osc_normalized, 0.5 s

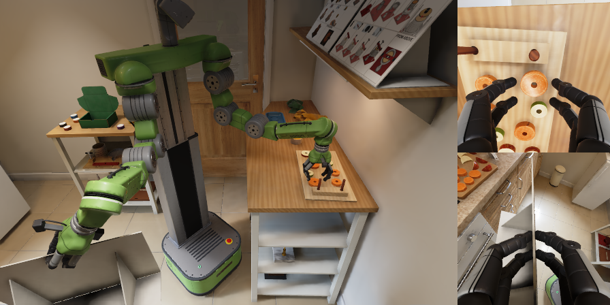R 362 -624 1123, -44 -53 -72, -87 45 20, 0, tips 18 -6 145, 18 7 145, -18 8 146, -18 -5 146. L 563 337 919, 0 0 -100, -76 -64 0, 56, tips 18 36 147, 18 -36 147, -18 -36 147, -18 36 147. Base. Camera 947 -553 1662, -62 56 -55, 70 72 -5

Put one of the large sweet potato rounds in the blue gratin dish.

[0.000, 0.000, 0.000, 0.000, 0.000, 0.000, 1.00, 0.000, 0.000, 0.000, 0.000, 0.000, 0.000, 0.000, 0.000, 0.000, 0.000, 0.000, 0.000, 0.002, -0.003, -0.158, 0.000, 0.000, 0.000, 0.11, 0.000, 0.000, 0.000, 0.000, 0.000, 0.000, 0.000, 0.000, 0.000, 0.000, 0.000, 0.000, 0.000, 0.000, 0.000]
